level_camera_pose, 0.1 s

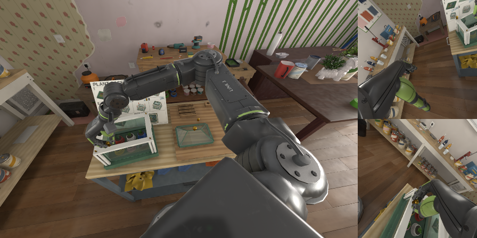R -281 415 250, 2 100 0, -96 2 -28, 8, tips 15 36 124, 24 58 125, 6 58 125, -10 41 60, -22 40 54. L -492 283 -144, 0 100 0, 63 0 -78, 96, tips 15 12 123, 21 -106 124, 4 -106 125, -13 -107 122, -28 -104 102. Base. Head -39 48. Camera 626, 0 74 67, 100 0 0
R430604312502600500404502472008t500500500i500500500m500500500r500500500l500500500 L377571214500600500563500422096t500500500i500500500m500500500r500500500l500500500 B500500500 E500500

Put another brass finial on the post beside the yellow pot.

R419606311501600500404501472000t500504499i499499499m500498499r500501499
